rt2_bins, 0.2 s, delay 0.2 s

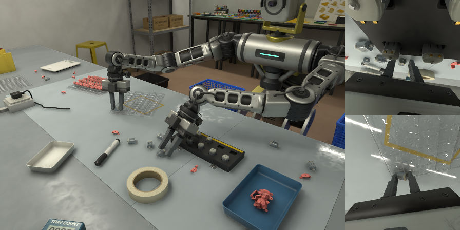R 539 -462 23, 15 8 -98, -50 87 0, 27. L 609 -95 17, 62 -17 -77, 26 97 0, 34. Base. Camera 1046 352 486, -64 -60 -48, -68 73 -2

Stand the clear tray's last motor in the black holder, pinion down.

0 128 128 128 128 128 128 254 128 128 128 128 128 128 176 128 128 128
